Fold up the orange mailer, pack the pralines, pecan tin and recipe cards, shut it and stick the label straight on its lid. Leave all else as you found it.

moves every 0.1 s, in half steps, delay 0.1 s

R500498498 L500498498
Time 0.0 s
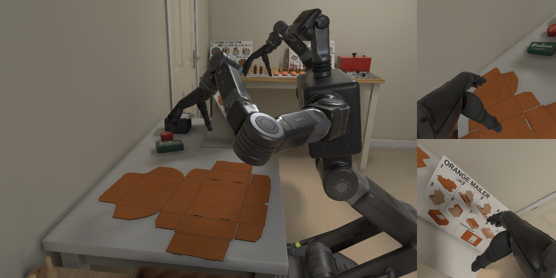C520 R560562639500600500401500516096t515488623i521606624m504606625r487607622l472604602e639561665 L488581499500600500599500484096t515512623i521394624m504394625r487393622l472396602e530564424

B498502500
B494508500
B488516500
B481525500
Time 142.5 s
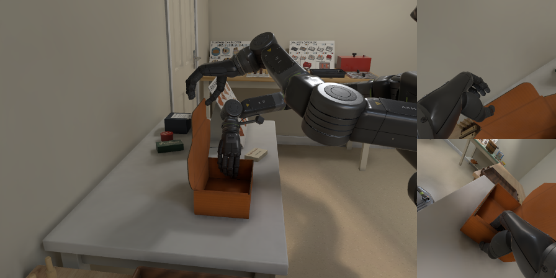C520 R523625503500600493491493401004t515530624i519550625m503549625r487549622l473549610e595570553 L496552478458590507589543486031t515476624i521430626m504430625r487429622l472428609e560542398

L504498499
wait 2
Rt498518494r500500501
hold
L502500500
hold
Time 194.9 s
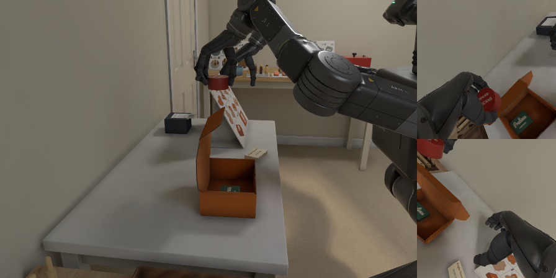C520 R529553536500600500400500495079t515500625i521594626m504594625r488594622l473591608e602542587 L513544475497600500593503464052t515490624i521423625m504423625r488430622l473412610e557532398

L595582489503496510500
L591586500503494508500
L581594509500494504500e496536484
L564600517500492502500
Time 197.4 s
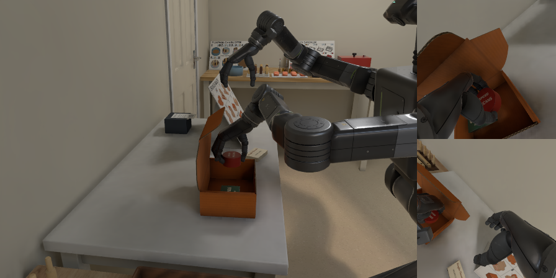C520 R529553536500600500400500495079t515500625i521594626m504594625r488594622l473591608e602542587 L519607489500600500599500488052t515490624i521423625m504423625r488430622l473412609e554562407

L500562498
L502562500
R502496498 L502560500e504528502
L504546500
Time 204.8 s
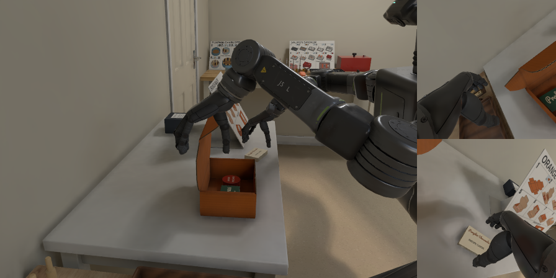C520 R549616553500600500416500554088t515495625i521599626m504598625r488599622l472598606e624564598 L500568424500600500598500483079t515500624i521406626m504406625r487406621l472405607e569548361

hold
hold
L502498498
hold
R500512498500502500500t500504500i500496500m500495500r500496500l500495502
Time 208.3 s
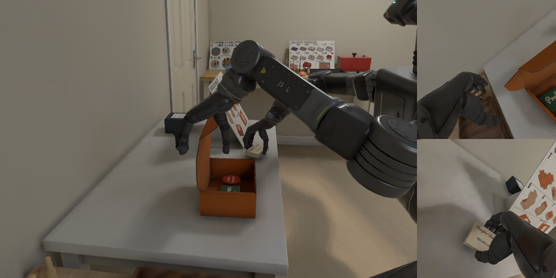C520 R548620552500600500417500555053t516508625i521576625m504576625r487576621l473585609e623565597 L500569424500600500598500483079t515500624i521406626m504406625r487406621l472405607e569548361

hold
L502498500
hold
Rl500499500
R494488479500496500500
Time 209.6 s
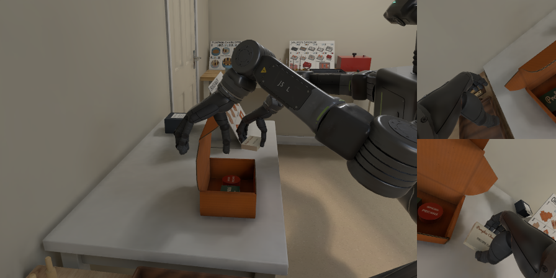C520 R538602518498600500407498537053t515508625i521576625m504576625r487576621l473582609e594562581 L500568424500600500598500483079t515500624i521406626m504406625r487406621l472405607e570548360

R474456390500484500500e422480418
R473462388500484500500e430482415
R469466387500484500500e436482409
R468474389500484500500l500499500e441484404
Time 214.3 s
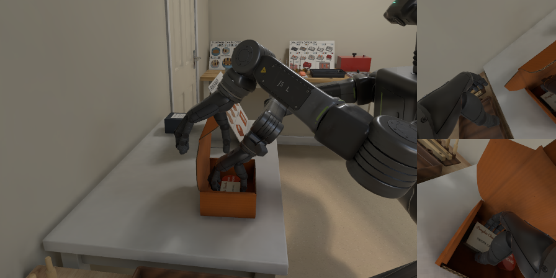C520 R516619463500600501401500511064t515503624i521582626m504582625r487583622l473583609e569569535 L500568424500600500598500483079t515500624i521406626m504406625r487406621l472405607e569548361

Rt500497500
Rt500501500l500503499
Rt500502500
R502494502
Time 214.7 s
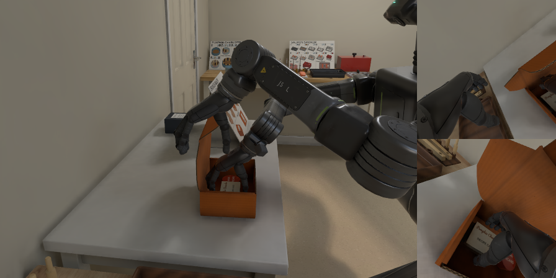C520 R516619463500600501401500511080t515498624i521594626m504593625r487594622l473594607e569569535 L500568424500600500598500483079t515500624i521406626m504406625r487406621l472405607e569548361

R502480502
R500462502
R500436502
R502422500e494458499
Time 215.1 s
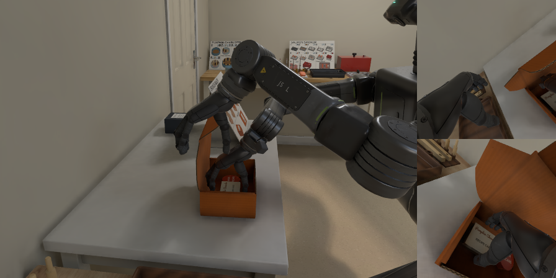C520 R515615463500600501401500511079t515499624i521594626m504593625r487595622l472595607e569567535 L500569424500600500598500483079t515500624i521406626m504406625r487406621l472405607e569548361

R504440502
hold
R502494502
hold
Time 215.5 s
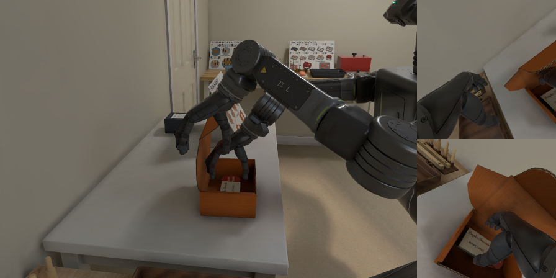C520 R516606463500600501401500511079t515499624i521594626m504593625r487595622l472595607e568562535 L500568424500600500598500483079t515500624i521406626m504406625r487406621l472405607e569548361

hold
hold
R532470521500502496500t500503500i500498500m500497500r500498500l500498501 L499492508500498500500t500498500i500501500m500503500r500503500l500502501
R561442542499502494500t500508500i500493500m500491500r500493500l500492502 L494486517t500492500i500507500m500509500r500509500l500507502
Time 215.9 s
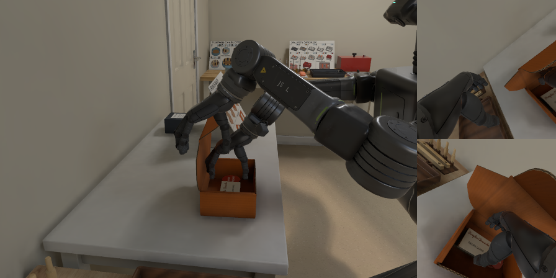C520 R517605464501600501401501511079t515500624i521594626m504593625r487594622l472595607e568562536 L499568424500600500599500483079t515500625i521406626m504406625r487406621l472405607e569548361

R577416560497502492500t500512500i500489500m500488500r500489500l500489502 L491482525500496502500t500489500i500511500m500512500r500513500l500511502
R572412564499502492500t500511500i500489500m500488500r500489500l500489501e515458561 L493482529498496502500t500489500i500510500m500512500r500512500l500510501
R562408566499504492500t500511500i500489500m500488500r500489500l500489500e519452558 L493486527500494500500t500489500i500510500m500512500r500512500l500511500
R550404567501504492500t500510500i500489500m500488500r500488500l500488500e523434558 L493488525t500490500i500511500m500512500r500512500l500512500
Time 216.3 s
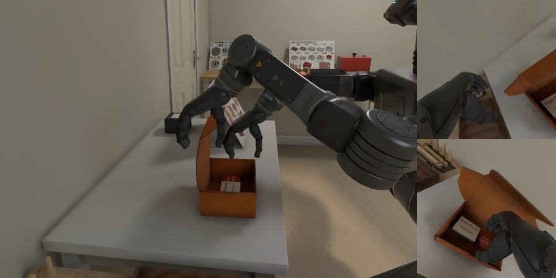C520 R530589475505600499401505513052t515512624i521581626m504579625r487582622l473581609e571555548 L498566429500600500599500486053t515488625i521418626m504421625r487421621l472418609e566546366

R534400571499504492500t500510500i500488500m500490500r500488500l500495500e528424557 L493490525500496498500t500490500i500512500m500510500r500506500l500506500
R521398576t500509500i500494500m500495500r500494500l500495500e537416560 L495492529498496498500t500491500i500506500m500505500r500505500l500506500
R503398578500502496500t500503500i500495500m500498500r500496499e540424556 L495492531500494498500t500497500i500505500m500503500r500503500
R487402580500502496500t500503500l500497500e540436548 L495494531500494498500t500496500
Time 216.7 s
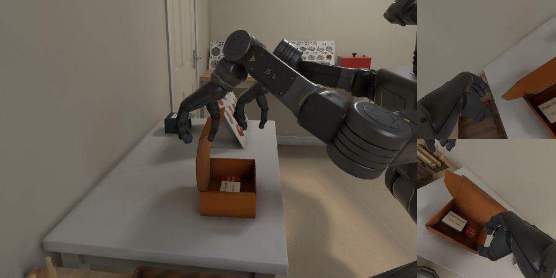C520 R535571488508600499401508515032t515523625i521570626m504570625r487571622l473573609e578540559 L496564434501600500599499489033t515477625i521429626m504430625r487429621l472427609e564544371

R465412580500504496500t501503499i500496499m500498500 L495498529500496498500t500497499i500505499m500502500
R446424578t500502500i500499500m500499500r500499500 L495500527500496498500t500498500i500501500m500501500
R426446575500504498500 L495504527500496496500
R411468570500504500500i500501500 L497506527500494496500i500499500
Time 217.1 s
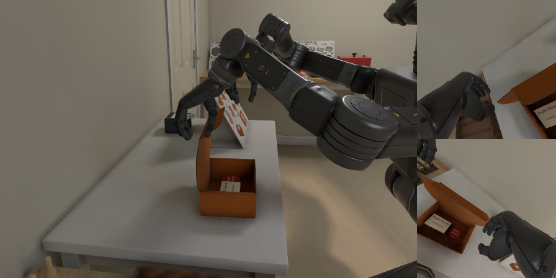C520 R525556503511599498402511517028t515525624i521568626m504568625r487569621l473572609e582534564 L495565439503600500600497492029t515475624i521431626m504432625r488431621l472428609e561543376

R406506559502504502500i500501500 L497510525499494494500m500499500
R406540545502504504500 L496514523499494494500
R415574530 L496520519499496494500
R430586518500504504500 L498520514500496496500
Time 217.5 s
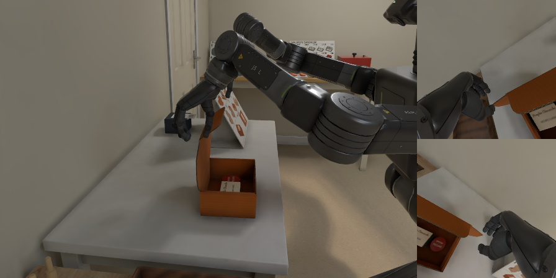C520 R507561513510599498402510519029t515525625i521569626m504568625r487569621l473572609e580538562 L494568443507600500600493495029t515476625i521431625m504431625r488431621l472428609e559543381

R457564509 L499514508
R484530500 L502504502500498498500
hold
hold
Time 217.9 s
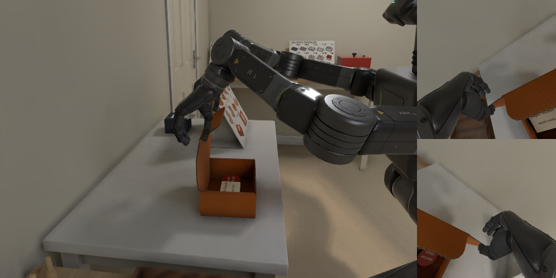C520 R502570514509600498403509520029t515525625i521569626m504568625r487569621l473572609e578542561 L494570444509600500600491497030t515476625i521431625m504431625r488431621l472428609e558544382

hold
hold
hold
L500498500
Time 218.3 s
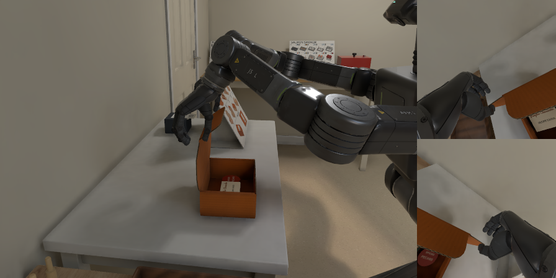C520 R502570514509600498403509520029t515525625i521569626m504568625r487569621l473572609e578542561 L493570444509600500600491497030t515476625i521431625m504431625r488431621l472428609e558544382

hold
hold
L502498500
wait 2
R502518500t500506500i500494500m500495500r500496500l500495500 L502518500t500494500i500505500m500505500r500505500l500505500
R502538500 L500538500
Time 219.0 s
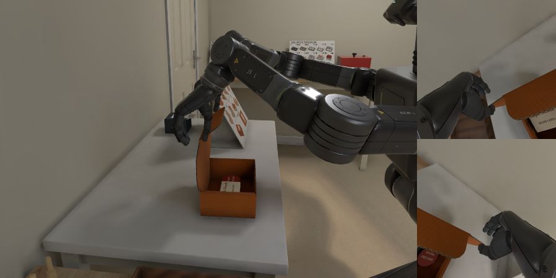C520 R502570514509600498403509520029t515525625i521569626m504568625r487569621l473571609e578543561 L493570444509600500600491497029t515475625i521431625m504431625r488431621l472428609e558545382

R500554502500500498500i500494500m500495500r500495500l500495500 L500554500500500498500t500494500i500505500m500505500r500505500l500505500e499522494
R500552500t500505500i500494500m500495500r500496500l500495500 L498552500t500495500i500505500m500505500r500505500l500505500
R500552500500502498500t500505500i500494500m500495500r500496500l500495500 L500552500500502498500t500495500i500505500m500505500r500505500l500505500
R502548500500504498500t500505500i500494500m500495500r500495500l500495500 L500548500500498498500t500495500i500505500m500505500r500505500l501505500
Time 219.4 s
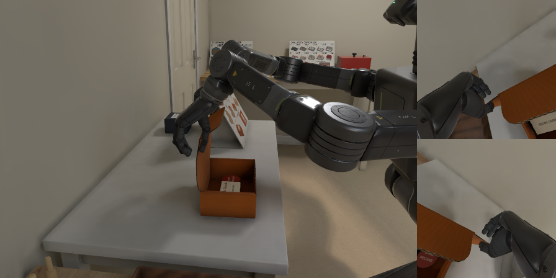C520 R501580514510600498403510520015t515532625i521561626m504562625r487563621l472565609e578548562 L493580444510600499599490497016t515468625i521438625m504437625r487438622l472435609e558549381

R504530500498516496500t500505500i500494500m500495500r500495500l500495500 L504532500502486496500t500495500i500505500m500505500r500505500l501505500
R508512499495528494500t500505500i500494500m500495500r500495500l500495500 L508512499501470494500t500495500i500505500m500505500r500505500l500505500
R510498499495538494500t500505500i500494500m500495500r500495500l500495500 L510500499501462492500t499500500i500505500m500505500r500505500l500505500
R512498499495542492500t500505500m500495500r500495500l500495500 L510496499501458492500i500506500m500506500r500501500l500505500
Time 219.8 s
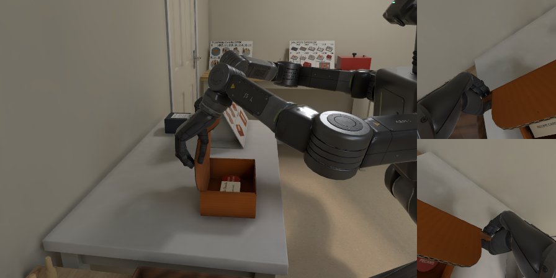C520 R502586514512599495406513532003t515537625i521554626m504556626r487558622l472558609e577550561 L493585444513599501599487508005t515464625i521444626m504444625r487443622l472441609e557551383

R510498499497542492500t500505498i500497498m500499499r500499500l500493500 L510498499503460492500t500497499i500503500m500501500l500506500
R510498499497542492500t502512495i500495497m500499498r501498499 L510498499503460492500t501489497i500503498m500501499r500502499
R510498499497540492500t503519492i499493496m500498497r501497499e489490477 L512498501503460492500t502482495i499504497m501502498
R510498499495540492500t504519492m500496498 L512498501503458492500t503479493i499506497m501504498r501504498e493490525
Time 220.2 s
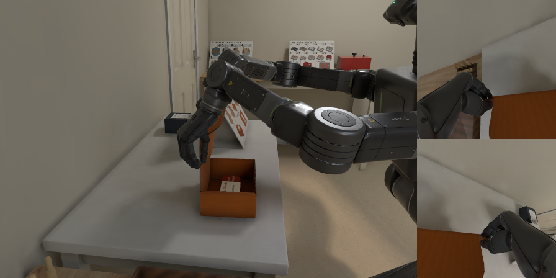C520 R504586514515598489419518556001t514537625i521550625m504555625r487558622l472551609e575549557 L495585444518598507592481534002t514464625i521449625m504445625r487443622l472448609e556550387

R510498499493540493500t503518493r500496498 L510498499503458492500t503481493m501505497r501505498
R512498499493540493500 L510498499503460492500m500506497l500501500
R512498497491540493500 L510498501507460491500r500504498
R512498497489540493500r501497499 L512498501509460491500
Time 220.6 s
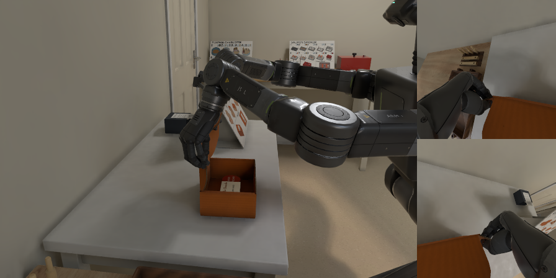C520 R505586513516597481437525574000t514538624i520550624m504555625r487557621l472551609e573549553 L497585444520597515579475556000t514462625i520450624m504446625r487443622l472448609e555549391

R512498497487540493500e497494488 L512498501511460491500m500505498e497494510
R511498495487540493500e497484492 L512498503511460491500r501502499e501484510
R511498495487540493500e499478494 L512498503511460491500e501480508
R511498495485540494500e500482496 L512498503513460491500e500482504
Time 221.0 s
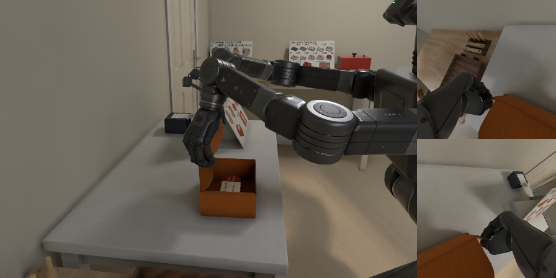C520 R507586511513594470460533585000t514538624i520550624m504555625r488557621l472551609e573547552 L499585445520594526560467573000t515463625i520450624m504445625r487444621l472449609e555547392

R511498495485540494500e502484498 L512500503513460491500e502482500
R511498495483540494500e502486500 L512500501513460491500i500506497r500501500e502484498
R511498495483540496500t504519493i500494498r500499500e503494506 L512498503515460492500e502492498
R509498495482540498500e503504510 L512500503517460494500e503496490
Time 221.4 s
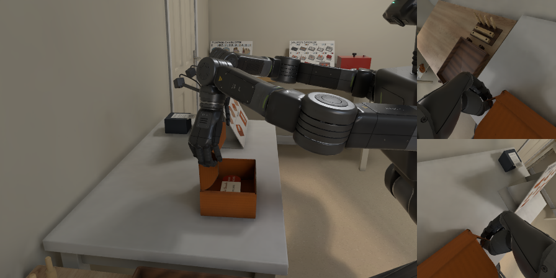C520 R509586509507591459484541590002t515536624i520551625m504556625r488557621l472551609e573544552 L500585447517591537538459583002t515464625i521450624m504444625r488443621l472449609e556544392

R509500495480540500500 L510500503520462496500e504496483
R508500495478540500500 L510500503522462496500e506498479
R507500493478540500500 L511500505524460495500t501478493i499505498r500501500
R507500493478540502500 L511500505524460495500
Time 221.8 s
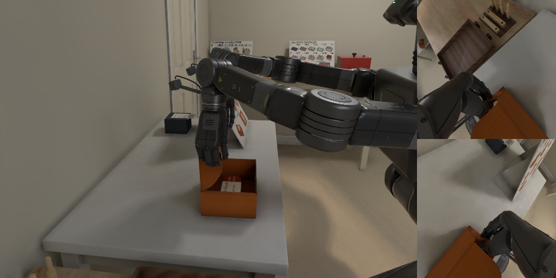C520 R510586507495587451506550587006t515533625i521551625m504558626r488558622l472551609e574545553 L502585448508587549516451585006t515467625i521449624m503443626r488443621l472449609e556543390

R507500493476540503500i500494498 L511500505524458497500
R508498495476538503500 L509500505524462497500m501508497r500501500
R506498497480526502500 L504498502520474498500
R502496502486514502500i499495498m500493498r500498499 Lt504472491i500505498r500501500
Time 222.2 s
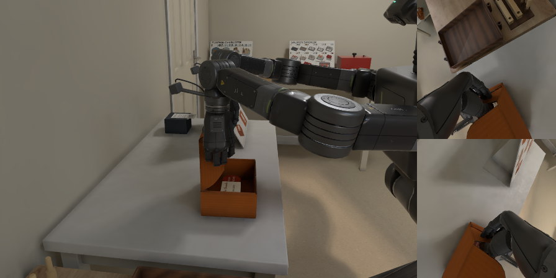C520 R510586505482582446525557578010t513530625i521551625m504559626r488559622l472551609e575547556 L504586450496582557495442582011t513471626i521448624m504441626r488442622l472449609e557545387

L500498496510494501500
L500498496
Rt507526492 Lt506473492
hold
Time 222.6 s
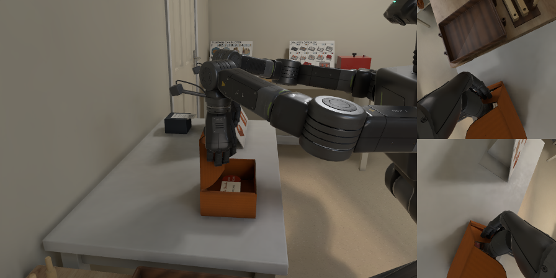C520 R510586505480581445527558576011t513530625i521552625m504559626r488560622l472551609e575548556 L504585451494581558492441581011t512470626i521448624m504441626r488441622l472449609e557545387

R501498510490494501500t504513497i500497499m500496499r500499499 L499498492510506501500t503486497i500503499m500505499r500501500
R502500518488482501500t499500500i500499500m500499500r500500501 L498500484512516499500t499500500i500501500m500501500r500501500
R501500524486472502500t500499500i500501500m500501500r500501500l500501500 L498500478512526499500t500501500i500499500m500499500r500499500l500499500
R501502526488468501500t501500500i500502500m500502500r500502500l500502500 L497502476512530499500i500498500m500498500r500498500l500498500
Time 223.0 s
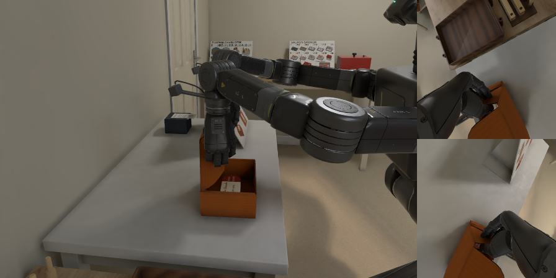C520 R510586507486579441520561577016t511525626i521552625m504559626r488561623l472551609e576548558 L503586449501579561499439579016t511476626i521448624m504441626r488441622l472449609e557546385

R501502526490468501500t502502499i500504500m500503500r500502499l500503500 L497502476512532501500t502498499i500496500m500497500r500497500l500497500
R501502526490466501500t502502499i500504500m500504500r500502500l500504500 L499502476510532499500t502498499i500496500m500496500r500497500l500496500
R501502524490466501500t503500499i500513500m500508500r500506499l500510500 L499502476508532499500t503500498i500489500m500492499r500494499l500490500
R501502524492466501500t504494498i500518500m500512499r500507499l500520500 L500502478508532499500t504503498i500484501m500488499r500491499l500480500
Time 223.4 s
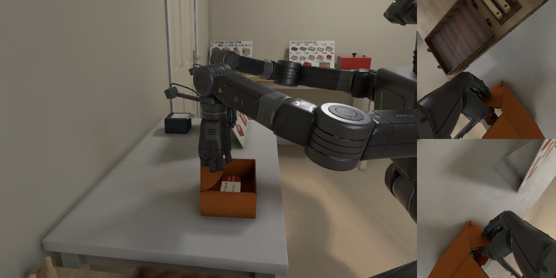C520 R511586511499576435502565576024t512522625i521557625m504564626r488566622l472556609e578550561 L503586445514576563515435575024t512478626i521442624m504436626r488435622l472444609e558548382

R500496520490474501500t505488498i500521500m500515499r500513499l500523500 L498496482510522499500t504510498i500480501m500485500r500485498l499480501
R502484514486490502500t504483498i500519500m500517499r500517499l499519501 L498484486516508498500t502514499i500481501m500485500r500482499l500480500
R501472510482502500500t501491500m500510500r500512500l501511500 L499472490518498496500t500509500r500488500l501488500
R501468508480508500500t499499501l501507499 L499468492520492496500l501491499
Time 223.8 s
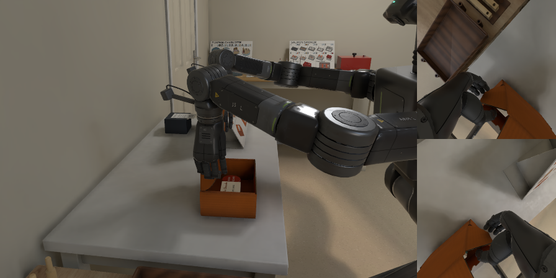C520 R511584514505570429495571570060t517507623i521581625m504583625r488583621l472581610e579551564 L503584442521570568520428567056t515490624i521419626m504419626r488417621l472419610e559549379

R499468508478508498500l501505499 L499468492520492496500t500499501r500500501
R499470508478510498500 L497470492522492496500t500499500i500499500
R491478509479512496500 L491476495519488492500t500499500
R481490506483516492500 L477490496517484488500
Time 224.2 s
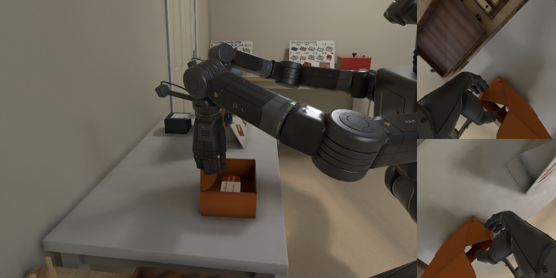C520 R510578515501559420500580559058t515510624i521583625m504583625r488584621l473586609e580551566 L502578441519559578513420558057t515489624i521417626m504417625r488417622l472415609e560550376

R468502506485520488500 L468504502512480485500
R464508506485522488500 L464510502512478485500
R466510502487520487500 L466510506510478485500
R472510497489520487500 L473510509508480485500
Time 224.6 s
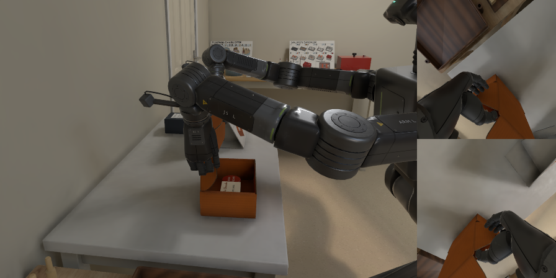C520 R503579516495551414514586550058t515510624i521583625m504583625r488584621l473586609e577552561 L494579442513551585497414552057t515489624i521417626m504417625r488417622l472415609e558551382

R480510486492516487500 L484510518504484485500
R492510479497510488500 L496510523501490488500
R501510472501506490500 L505510528499494490500
R505510471501504492500 L509510527497496492500e492496523
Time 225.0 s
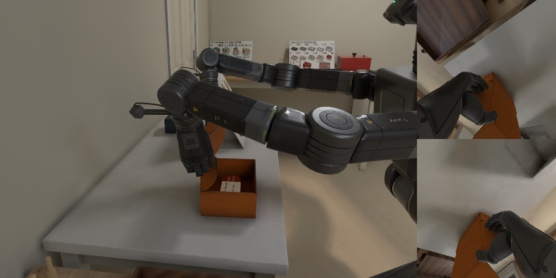C520 R500582513492549413525585545058t515510624i521583625m504583625r488584621l473586609e574552555 L492581446511548587485414550057t515489624i521417626m504417625r488417622l472415609e556551388

R505512471503504492500e492498479 L511510529495498492500
R505512471503502492500 L511508529495498492500
R505508469501502492500 L511508531497498492500
R507508469501502492500 L511510531497496492500
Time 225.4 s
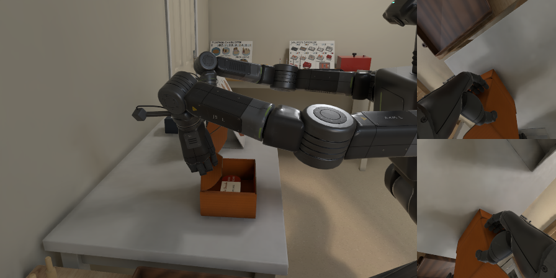C520 R500584507493550414531583546058t515510624i521583625m504583625r488584621l473586609e572552551 L494584451512550586480417552057t515489624i521417626m504417625r488416622l472415609e555551392

R505508475501504494500 L511510523497496494500r500500499
R504504483
L505502509
hold
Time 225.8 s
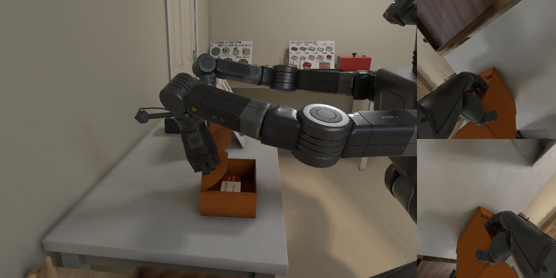C520 R501585505493552415534582547059t515510624i521583625m504585625r488584621l473586609e572553549 L495585453512552585477418553058t515489624i521417626m504415625r488416621l472415609e555551394

Rm500497501 Lm500502501r500500501
hold
R503500494498500502500 L506500503502500502500m500503501
R515502492499500510500m500497501 L519502504503500510500
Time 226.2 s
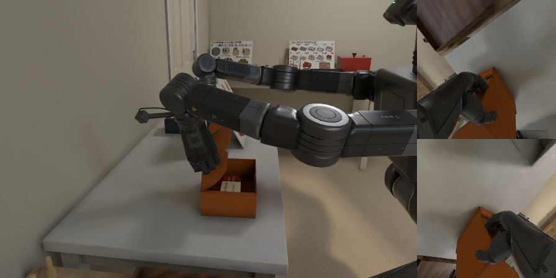C520 R501585505494552415534581547058t515510624i521583625m504584625r488584621l473586609e572553549 L495585453512552585477418553058t515489624i521417626m504416625r488416622l472415609e555551394

R531506491500502518500m500496500 L532506502504498518500m500503500
R543508489500502522500 L544506501504498522500
R547508489501502524500 L546506501505498524500
R545510489501502528500 L546508501505498528500
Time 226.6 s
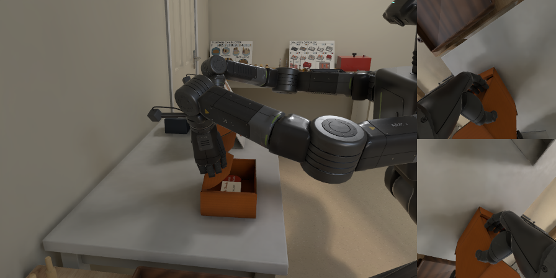C520 R507587504486552416524584548057t515510624i521583625m504582625r488584621l473586609e578557562 L501587453505552585487415552057t515489624i521417626m504417625r488416622l472415609e558555380

R543512491502502532500 L544512501506498532500m500502501
R543514491500500534500m499499501e547520563 L544516501504500534500
R544516493500500536500m499500501 L544516499504500536500e537516438
R542520493502500536500 L542520499504500536500e538514441
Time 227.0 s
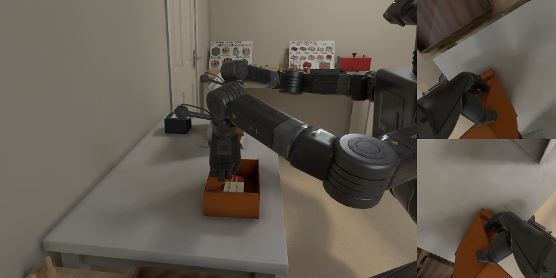C520 R514590503475550417506587550057t515510624i521583625m504582625r488584621l473586609e587561574 L508589452493550586505414550058t516490624i521417626m504418625r488416622l472415609e565559367

R540522494504500536500 L542522499504500536500
R538526494506500534500 L540526500502502534500t498499500
R536524496509500529500 L538526498498502532500m499501500
R534520498518498520500 L534520496487502524500t498498500
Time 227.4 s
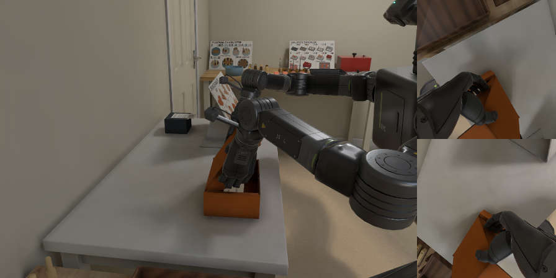C520 R520594502464546419487583554057t515510624i521583625m504583626r488584621l473586609e595565582 L514594452482546587525417549058t516490624i521417626m504417626r488416622l472415609e572561358

R528512501525498511500 L528514495477502515500t498498500
R517506504521498504500m500499500 L518506496479502508500
R506502503
Rm501501500 Lt497497500m500500499
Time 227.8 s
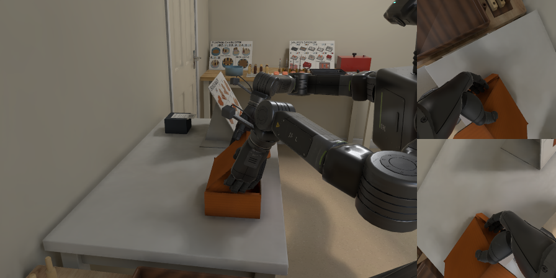C520 R524597502462554425482575563057t516510624i521583625m503582626r488584621l473586609e595564582 L518596451480554581531425558058t516491624i521417626m504418626r488416622l472415609e571560358

Rt499501500 Lm500499500
hold
R501490506 L498502500497504492500t497496500
R500476514 L489508505494510481500
R498462522504498502500 L481512510493516471500
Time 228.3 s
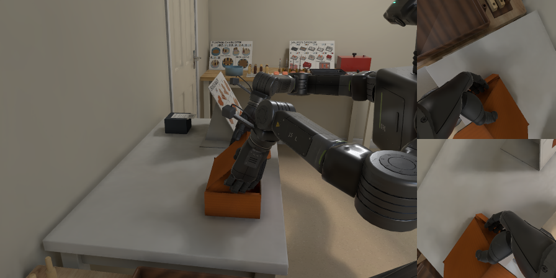C520 R524596503463554425482575563057t515511624i521583625m504583626r488584621l473586609e595563582 L518596451482556581530424558058t515491624i521417626m503417626r488416622l472415609e570560360

R500456522510490503500 L477512513492520467500t498496500
R504454516517482504500 L479512512492518469500
R507452507521474506500 L483512512495516472500t499497500m501500500
R506452499525472507500 L489514509496510480500
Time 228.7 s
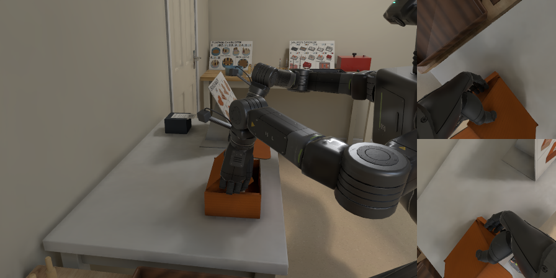C520 R524588507467559426476570567057t515511624i521583625m504583626r488584621l473586609e595558583 L514599453504561579520422559056t514488625i521417626m503417626r488416622l472415609e564560369

R507452491527470509500 L496514504t500498500
R506454483527470509500 L500514502
R508456477527470509500 L502516502
R507460473527470509500 L502516502t500498500
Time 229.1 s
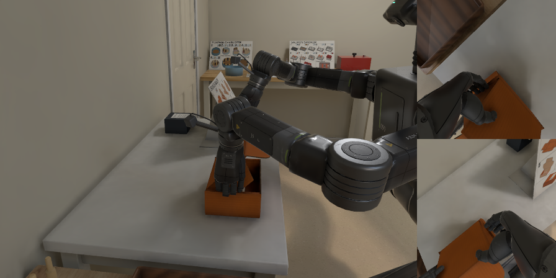C520 R525580505478570432459556572057t515511624i521583625m504583626r488584621l473586609e591552579 L513602453511562578517421560057t514489625i521417626m504417625r488416622l472415609e563561371

R506466467527470509500e475462471 L502518502
R504470465527470509500 L502518502t500496500m500498500
R504472463527470509500 L504518504
R506476459527470509500 Lt499494500i500496500m500495501r500498500
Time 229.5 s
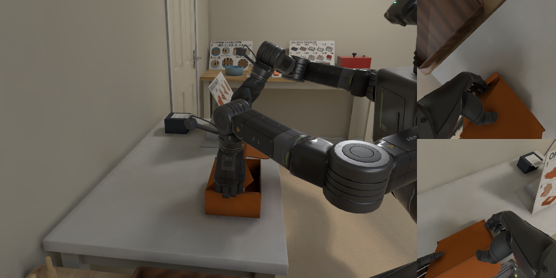C520 R526574499486581443441540571057t515511624i521583625m504583626r488584621l473586609e587545573 L513603453511562578517422560056t515492625i521421625m504421624r488419622l472415609e563561371

R505480455527470509500 L504514504500502500500t499493499i500495500m500494501r500497500
R505484455527470509500 Li500494500m500493501r500496500e500500500
R505486455527470509500 Lt499492499i500493500m500491502
R507490455527472509500 Lt498492500i500492500r500495500
